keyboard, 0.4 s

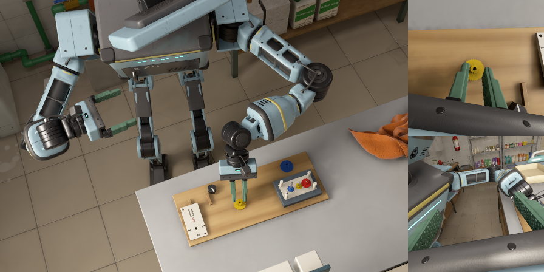R -288 1323 887, 89 7 44, 45 -6 -89, 110. L 31 1614 738, 3 82 -57, -100 0 -5, 21. Camera 1659, -4 86 51, 100 5 0

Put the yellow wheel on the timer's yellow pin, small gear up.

L> d2 f11 s8 e1
